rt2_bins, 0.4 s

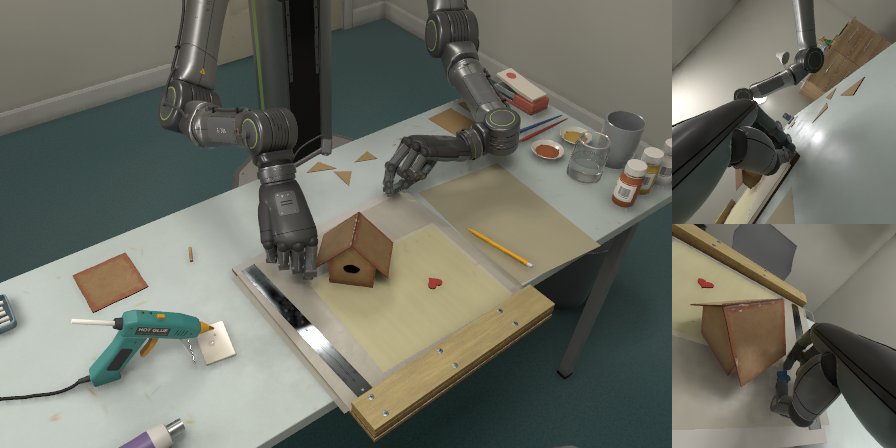R 722 -494 764, 2 -1 -100, 95 -30 2, 10, tips 21 35 128, 21 73 130, 8 52 78, -12 49 70, -25 48 63. L 640 -221 761, 2 -71 -70, 42 64 -64, 0, tips 17 -57 145, 28 -63 150, 8 -64 151, -12 -49 74, -26 -47 67. Camera 1375 -867 1557, -61 42 -68, 57 82 0

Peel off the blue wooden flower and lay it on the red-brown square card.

0 126 124 131 127 123 128 255 128 128 128 128 128 128 128 128 129 128 128 129 127 128 129 128 128 128 128 128 128 254 128 128 128 128 128 128 128 128 128 128 128 128 128 128 128
